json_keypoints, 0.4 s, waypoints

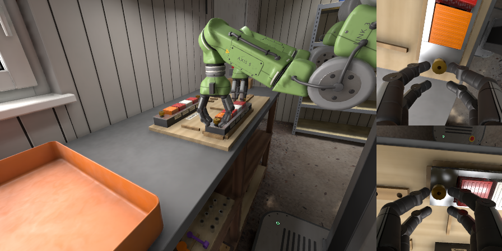R 402 -144 929, 0 0 -100, -9 100 0, 28, tips 19 -22 146, 18 22 147, -18 21 146, -18 -21 147. L 384 163 928, 0 0 -100, -98 -20 0, 28, tips 18 22 146, 18 -22 147, -18 -21 147, -18 21 146. Base. Camera 156 652 1152, 52 -75 -40, -83 -55 -6
{"right": {"points": [402.5, -143.4, 1049.4, 404.7, -167.5, 929.5, 400.2, -119.8, 929.3], "thumb": [18.7, -22.1, 146.5], "index": [18.4, 21.8, 146.8], "middle": [-18.4, 21.2, 146.3], "ring": [-18.4, -21.4, 146.8]}, "left": {"points": [384.5, 163.1, 1048.4, 360.4, 158.3, 928.5, 407.6, 168.0, 928.3], "thumb": [18.2, 21.8, 146.1], "index": [18.4, -22.4, 147.2], "middle": [-18.4, -21.1, 146.6], "ring": [-18.4, 21.0, 146.3]}, "base": [0.0, 0.0, 0.000]}

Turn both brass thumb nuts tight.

{"right": {"points": [403.2, -144.0, 1049.3, 404.5, -163.8, 929.4, 401.5, -124.8, 929.3], "thumb": [18.7, -17.1, 146.5], "index": [18.4, 15.8, 146.8], "middle": [-18.4, 17.2, 146.3], "ring": [-18.4, -16.4, 146.8]}, "left": {"points": [385.2, 163.1, 1048.0, 364.8, 159.6, 928.1, 404.1, 166.9, 927.9], "thumb": [18.2, 17.8, 146.1], "index": [18.4, -16.4, 146.2], "middle": [-18.4, -16.2, 146.6], "ring": [-18.4, 17.3, 146.4]}, "base": [0.0, 0.1, 0.000]}
